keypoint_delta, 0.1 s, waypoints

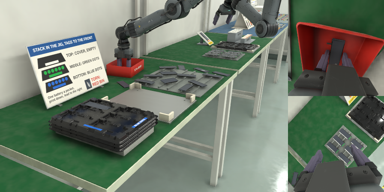R 522 254 2074, -16 88 45, 93 -2 37, 94. L -109 470 1652, 0 100 0, -94 0 35, 44. Base. Camera 481, 0 36 93, 100 -1 0

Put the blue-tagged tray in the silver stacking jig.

R499499500502500501502499500 L500470500500500500500500500 B500500499
